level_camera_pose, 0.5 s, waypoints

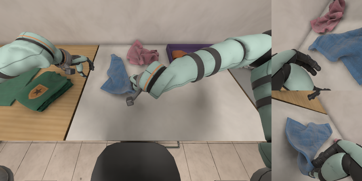R -1 352 220, 0 100 0, -43 0 90, 0, tips 11 35 104, 18 39 105, 4 40 105. L -232 332 311, 0 100 0, -33 0 -94, 40, tips 13 -13 104, 18 -65 105, 3 -65 105. Base. Head 0 45. Camera 1264, 0 85 53, 100 0 0
R500588305500600500457500590000t500500500i500500500m500500500 L442583328500600500467500406040t500500500i500500500m500500500 B500500500 E500500

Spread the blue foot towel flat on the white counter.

Rt509538474i495474483m501486491
